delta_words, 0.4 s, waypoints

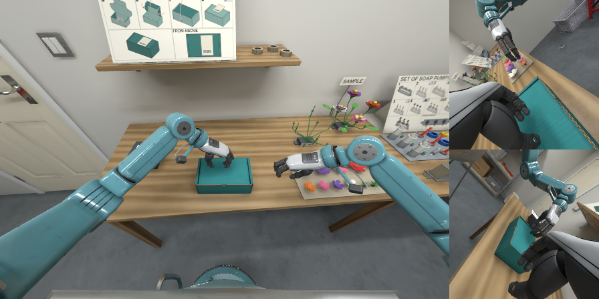R 215 448 285, -10 98 19, -97 -14 18, 30, tips 15 24 125, 21 69 125, 4 69 126. L -22 466 341, 0 100 5, -100 0 -9, 35, tips 15 -22 124, 21 -72 126, 4 -71 125. Base. Head 0 48. Camera 585, 0 74 67, 100 0 0

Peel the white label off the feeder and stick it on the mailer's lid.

R right 0 open 1t500500500i500500501m500500500 L left 135 up 37 near 13 tipaway 11 ccw 17 tipright 18 close 6t500497500i500503500m500502500 E500499
